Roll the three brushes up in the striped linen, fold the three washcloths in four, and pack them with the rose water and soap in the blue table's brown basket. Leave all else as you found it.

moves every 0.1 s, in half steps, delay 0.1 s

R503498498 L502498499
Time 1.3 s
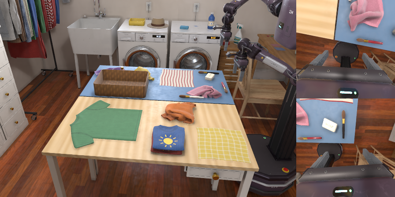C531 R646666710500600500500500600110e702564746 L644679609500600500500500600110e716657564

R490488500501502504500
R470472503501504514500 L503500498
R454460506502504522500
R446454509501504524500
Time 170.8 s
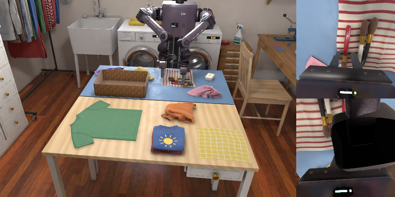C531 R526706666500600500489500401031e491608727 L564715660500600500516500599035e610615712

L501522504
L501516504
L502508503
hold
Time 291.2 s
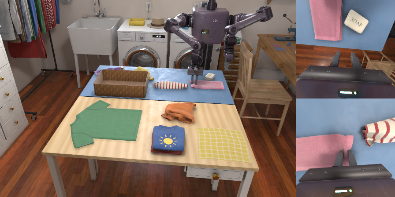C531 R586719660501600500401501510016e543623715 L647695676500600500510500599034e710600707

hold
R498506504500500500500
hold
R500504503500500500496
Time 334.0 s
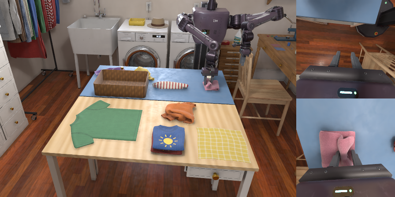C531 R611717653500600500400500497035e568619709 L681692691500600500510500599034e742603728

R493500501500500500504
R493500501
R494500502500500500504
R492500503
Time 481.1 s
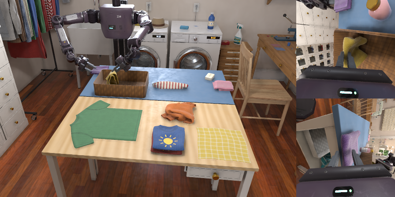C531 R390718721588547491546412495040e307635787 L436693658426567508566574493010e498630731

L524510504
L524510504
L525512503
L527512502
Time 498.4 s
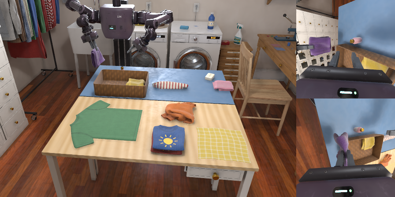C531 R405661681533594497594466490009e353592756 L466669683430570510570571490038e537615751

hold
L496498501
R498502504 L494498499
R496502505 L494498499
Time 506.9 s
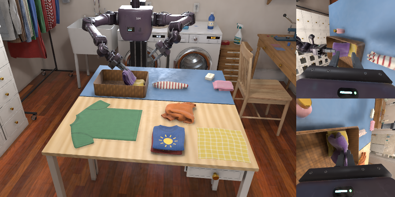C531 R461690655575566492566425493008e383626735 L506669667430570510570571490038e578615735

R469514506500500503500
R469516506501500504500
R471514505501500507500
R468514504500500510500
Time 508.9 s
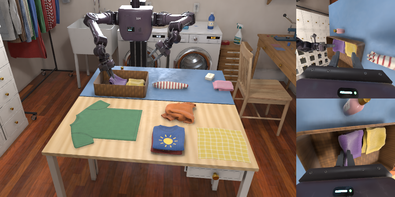C531 R435706658536593496593464490008e390618733 L506669667430570510570571490038e578615735

R481514505501500514500
R479514506501500514500
R482512506502500516500
R484512505501500517500
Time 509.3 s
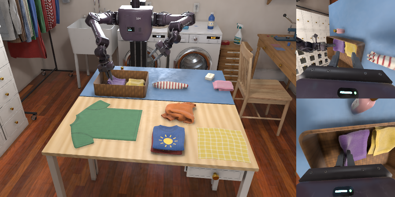C531 R431709658526597497596474490008e394617732 L506669667430570510570571490038e578615735

R485510504499500516500
R484510505501500514500e525516490
R486508505501500514500e530520490
R488508504502500516500e534520489
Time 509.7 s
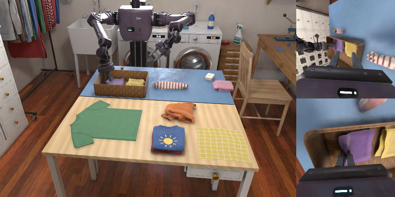C531 R427712658514599498598485490008e398618731 L507669667430570510570571490038e578615735

R488508504502500516500
R489508506501500514500
R489504506501500514500
R492502506
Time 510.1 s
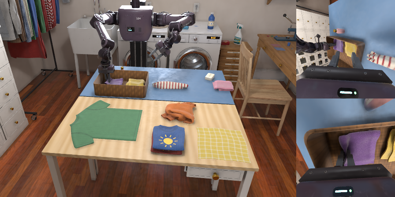C531 R425714658504600499599496489008e403620729 L507669667430570510570571490038e578615735

hold
hold
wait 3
R496498505
hold
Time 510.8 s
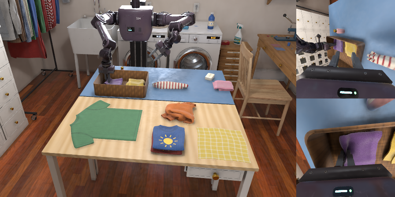C531 R425714659500600500599500489008e405620729 L506669667430570510570571490038e578615735

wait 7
R498500504500500500509
hold
hold
hold
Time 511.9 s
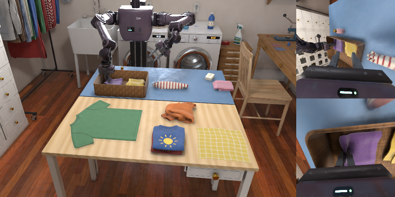C531 R425714659501600500599499489015e405620729 L506669667430570510570571490038e578615735

R498500504498500501509
hold
R496498505500500500508
R495498506
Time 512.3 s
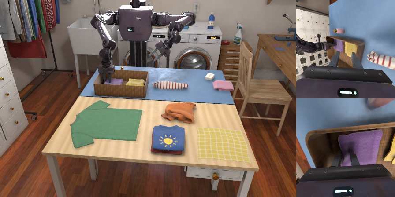C531 R424714659500600499599500489033e404620729 L506669667430570510570571490038e578615735

R494498505
R494498505
R494498505
R495500504
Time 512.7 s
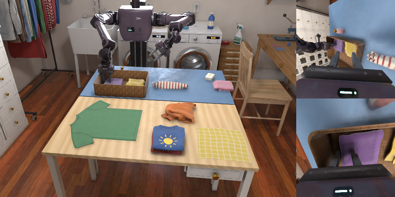C531 R424714659500600500599500489034e404619729 L507669667430570510570571490038e578615735

R495500504500500500503
hold
hold
hold
R498498504500500500503
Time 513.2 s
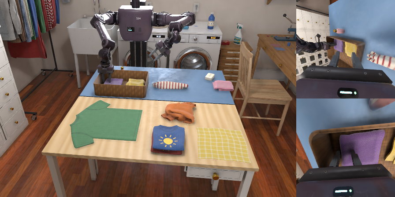C531 R423714659500600500599500489034e404620729 L507669667430570510570571490038e578615735

hold
hold
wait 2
R500474503
R500448503
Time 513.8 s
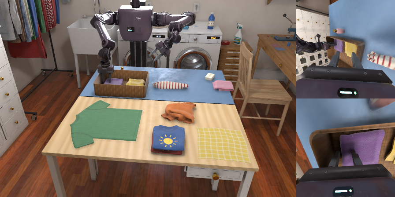C531 R423714659500600500599500489037e404620729 L506669667430570510570571490038e578615735

R499434506
R502434509
R504432512500502500500
R506430518500504500504
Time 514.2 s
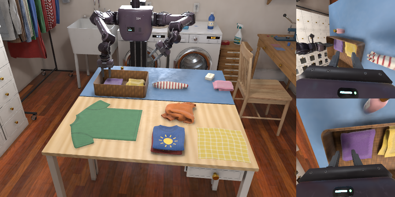C531 R424702659500600500599500489037e403612731 L507669667430570510570571490038e578615735

R508434524500506500500
R516438531500508500513
R526440540500512500500e497462515
R536442550502514499523e499452521
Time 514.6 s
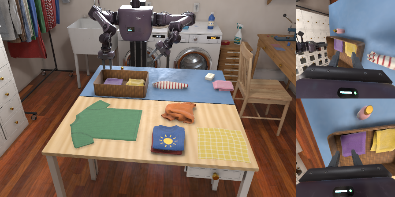C531 R426687663500600499599500485037e400604734 L506669667430570510570571490038e578615735

R547448560502514499500e501448524
R551458566500516500509e500458523
R551472566500516500500e500468520
R549486563502516499507e501478514
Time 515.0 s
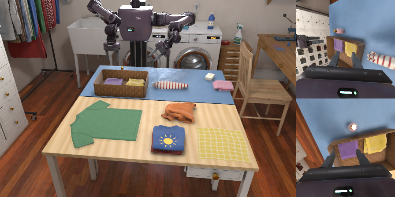C531 R437676675500600499597500474069e398592740 L507669667430570510570571490038e578615735

R547494560502516499500e499490506
R545498559500516500506e501492504
R545500559500514500500e505492504
R544500557500514500506e506496501
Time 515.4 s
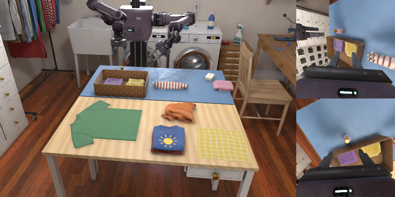C531 R448674688500600499593500462082e397588743 L506669667430570510570571490038e578615735

R543498555502514499500e511488504
R539498553502514499505e515486506
R538500552500514500500e514494502
R535500549500512500500
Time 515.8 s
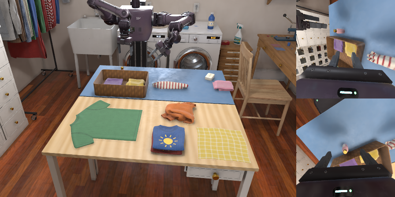C531 R457674700500600500588500453093e399585745 L507669667430570510570571490038e578615735

R522498531
hold
hold
hold
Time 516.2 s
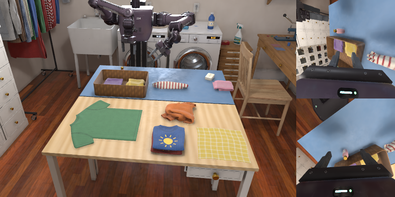C531 R463674706499600499585500448093e400585744 L507669667430570510570571490038e578615735

hold
hold
R500498500
hold
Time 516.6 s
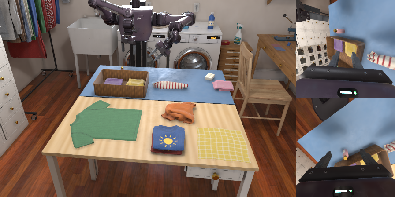C531 R463674706500600500585500448093e400585744 L506669667430570510570571490038e578615735

hold
hold
B500501500
B500505500
B500511500
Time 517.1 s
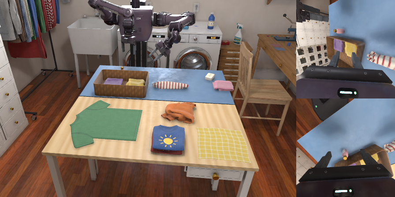C531 R463674706500600500585500448093e400585744 L507669667430570510570571490038e578615735

B500517500
B500522500
B500527500
B500532500
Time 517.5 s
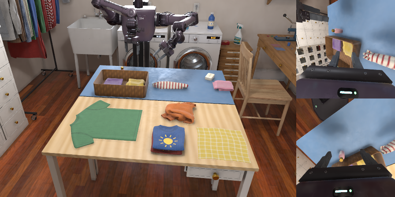C531 R471674705500600500585500448093e407585744 L514669666430570510570571490038e585615735

B501536500
B501540500
B500545500
B500549499
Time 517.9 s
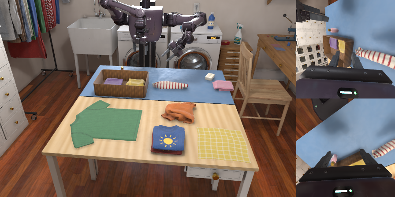C531 R487674703500600500585500448093e423585742 L531669664430570510570571490038e600615733

B500552499
B500555500
B500557500
B501560500
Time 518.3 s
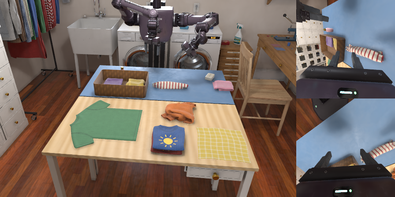C531 R511674701500600500585500448093e445585739 L554669661430570510570571490038e623615730

B501561500
B501562500
B500563500
B500564500
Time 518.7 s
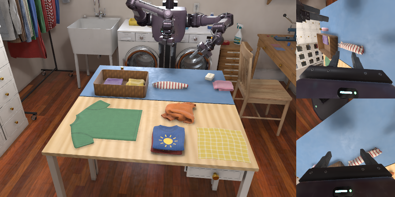C531 R538674697500600500585500448093e472585736 L581669658430570510570571490038e649615727

B500563499
B500562499
B500561500
B501559500
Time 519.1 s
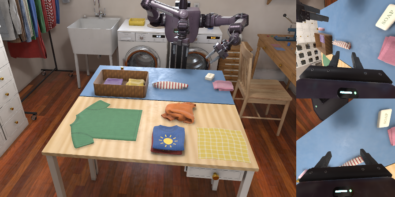C531 R565674694500600500585500448093e499585733 L609669655430570510570571490038e677615724

B501557500
B501554500
B500551500
B500548499
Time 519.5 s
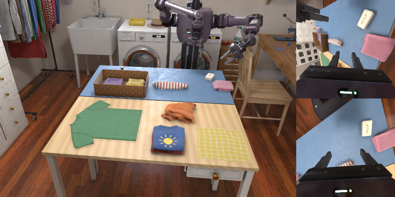C531 R590674691500600500585500448093e524585730 L633669652430570510570571490038e702615721

B500544499
B500539500
B500535500
B501531500
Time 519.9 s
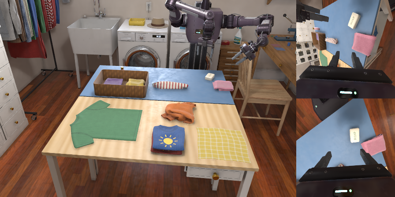C531 R606674690500600500585500448093e544585728 L650669650430570510570571490038e722615718

B501526500
B500520500
B500514500
B500509500
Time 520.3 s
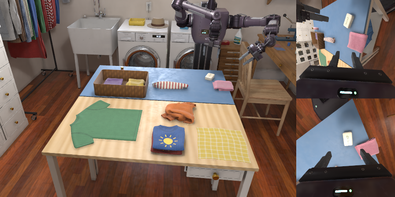C531 R619674688500600500585500448093e555585727 L662670648430570510569571490038e733615717

hold
hold
hold
hold
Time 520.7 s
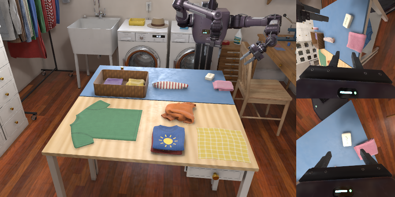C531 R620674688500600500585500448093e558585727 L663669648430570510570571490038e735615717

hold
hold
hold
hold
